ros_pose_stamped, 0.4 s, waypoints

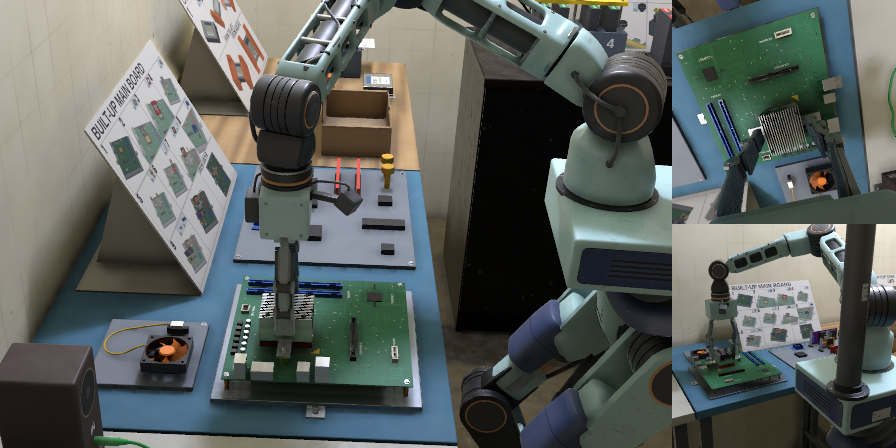R 479 247 75, -1 0 -100, -7 100 0, 72. Base. Camera 344 1208 727, 7 -88 -48, -100 -9 3
pose: {position: {x: 0.4786, y: 0.2468, z: 0.0753}, orientation: {x: 0.034, y: -0.999, z: 0.002, w: 0.004}}
gripper: {position: 0.0722}
base: {forward: 0.0000, left: 0.0000, turn_left: 0.000}

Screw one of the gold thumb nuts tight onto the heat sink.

pose: {position: {x: 0.4712, y: 0.2108, z: 0.1219}, orientation: {x: 0.060, y: -0.998, z: -0.002, w: 0.003}}
gripper: {position: 0.0411}
